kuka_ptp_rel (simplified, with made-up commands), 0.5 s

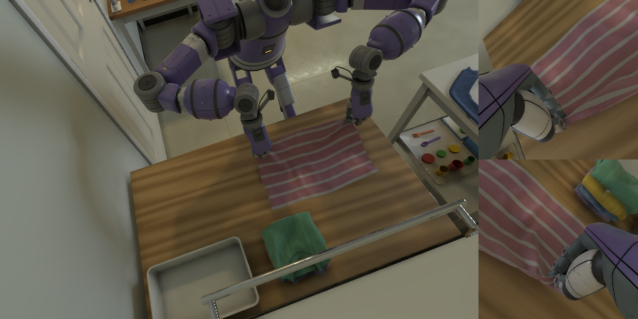R joints 115 63 -84 128 70 -83 61, 433 -189 96, -32 -3 -95, 94 8 -32, 0, tips 14 52 120, 21 55 125, 4 56 125, -13 50 122. L joints 137 53 -110 128 73 -72 74, 433 144 95, -31 3 -95, -95 8 32, 0, tips 15 -46 122, 18 -57 126, 3 -52 124, -13 -50 122. Torso joints 326. Base. Camera 901 -330 872, -50 6 -86, 32 94 -11

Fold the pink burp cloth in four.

R: PTP_REL {A1 -0.36, A2 0.03, A3 0.01, A4 0.26, A5 1.94, A6 -0.98, A7 0.07}
L: PTP_REL {A1 -0.37, A2 -0.14, A3 0.22, A4 -0.26, A5 3.00, A6 -0.62, A7 -0.88}
